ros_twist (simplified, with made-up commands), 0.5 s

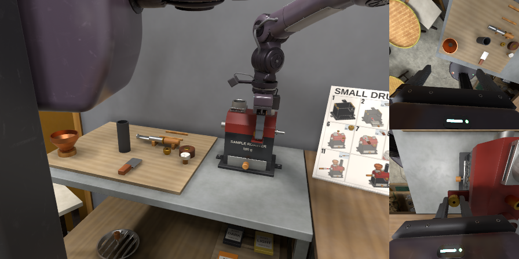R 404 -399 151, 0 0 -100, 99 -17 0, 26. L 462 211 353, 0 0 -100, 0 -100 0, 110. Base. Camera -337 -254 439, 93 5 -36, 7 -100 2

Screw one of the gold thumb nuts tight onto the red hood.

right_twist: {linear: {x: -0.002, y: 0.002, z: 0.000}, angular: {x: 0.00, y: 0.00, z: -2.21}}
right_gripper: {position: 0.000}
left_twist: {linear: {x: 0.000, y: 0.000, z: 0.000}, angular: {x: 0.00, y: 0.00, z: 0.00}}
left_gripper: {position: 0.110}
cmd_vel: {linear: {x: 0.000, y: 0.000}, angular: {z: 0.000}}
